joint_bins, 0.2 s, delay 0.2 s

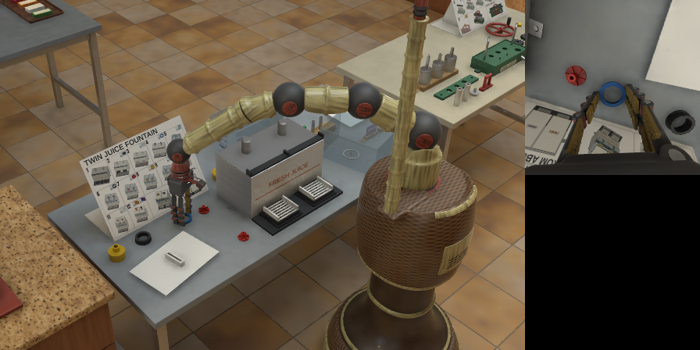R joints -47 61 18 46 0 54 22, 574 578 22, 0 0 -100, -42 91 0, 54. Torso joints 192. Base. Camera -990 1608 1616, 59 -53 -61, -66 -75 1

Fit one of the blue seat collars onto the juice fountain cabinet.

131 106 132 144 128 130 128 87 128 128 128 128
